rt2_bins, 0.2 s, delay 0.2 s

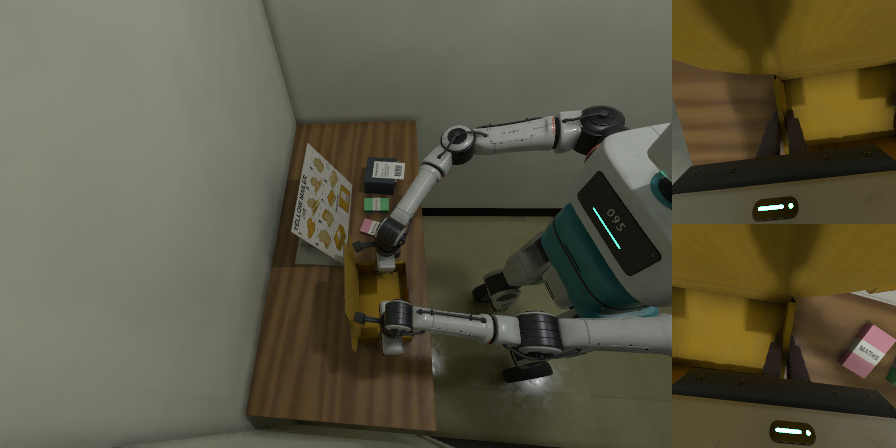R 597 -149 21, 13 -2 -99, -14 -99 0, 9. L 629 73 35, 12 -2 -99, -14 -99 0, 11. Base. Camera 686 261 1061, 2 -51 -86, -98 15 -11

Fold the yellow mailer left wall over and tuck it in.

0 128 130 160 130 126 129 205 127 128 128 128 128 128 238 128 128 128
